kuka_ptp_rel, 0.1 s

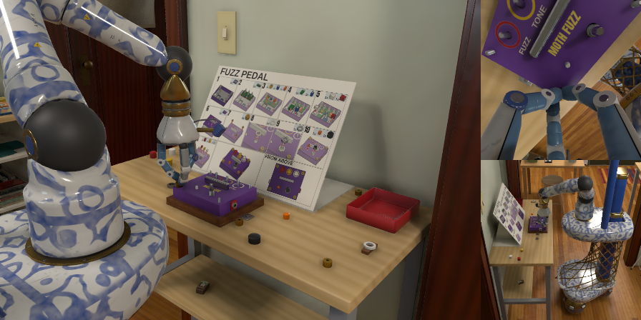R joints -83 48 -86 136 61 58 136, 360 77 61, 1 0 -100, -100 -3 -1, 1, tips 0 -5 142, 7 4 144, -11 -6 142. Torso joints 532. Base. Camera -272 -591 432, 74 58 -34, 62 -78 0

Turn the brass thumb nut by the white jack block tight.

PTP_REL {A1 0.07, A2 -0.04, A3 -0.03, A4 -0.01, A5 -0.05, A6 0.02, A7 -0.05}
GRIP(18.6)
SET_thumb({thumb_x 0.0, thumb_y -3.1, thumb_z 0.6})
SET_index({index_x 3.7, index_y 2.3, index_z 1.6})
SET_middle({middle_x -4.2, middle_y 2.3, middle_z 1.4})
